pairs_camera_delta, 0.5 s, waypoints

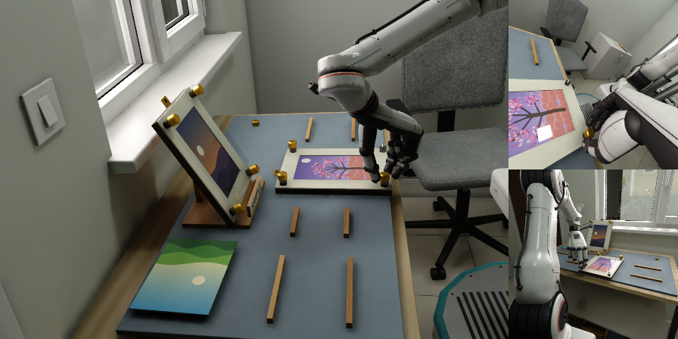R 294 4 1138, 9 89 45, 88 -29 39, 25, tips 21 44 176, 34 89 178, 9 90 178, -14 58 85, -32 56 78. Base. Camera 632, -10 -88 -47

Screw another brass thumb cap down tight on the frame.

position x=+1 y=-3 z=-3 rotation rx=-6.2 ry=-52.5 rz=-27.1 grip=+1 thumb thumb_x=+0 thumb_y=+0 thumb_z=+0 index index_x=+0 index_y=+0 index_z=+0 middle middle_x=+0 middle_y=+0 middle_z=+0 ring ring_x=-1 ring_y=-1 ring_z=+9 little little_x=+1 little_y=-1 little_z=+6 | base forward=+0 left=+0 turn_left=+0.0
